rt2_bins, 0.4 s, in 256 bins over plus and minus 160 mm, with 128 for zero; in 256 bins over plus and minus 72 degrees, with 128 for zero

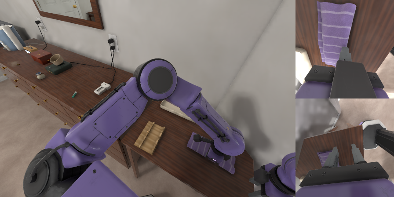R 401 -225 92, 0 0 -100, -100 -4 0, 43. L 457 -68 38, 14 0 -99, -99 2 -14, 0. Base. Camera 117 46 630, 58 41 -71, 57 -82 0

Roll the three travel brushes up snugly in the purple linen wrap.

0 128 128 128 128 128 128 139 147 127 123 128 128 128 255 128 128 128
